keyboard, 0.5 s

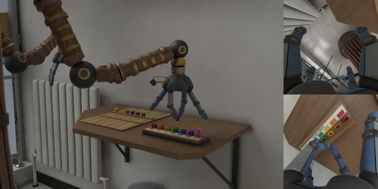R 155 335 1452, -1 100 1, 61 0 79, 12, tips 0 -15 179, 138 0 165, 0 16 179, -136 0 166. L -455 257 1986, 0 100 0, 88 0 -48, 195, tips 0 110 179, 110 0 179, 0 -110 179, -110 0 179. Camera 432, 0 17 99, 100 0 0

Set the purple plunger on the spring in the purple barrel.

R> d46 f10 s68 x12
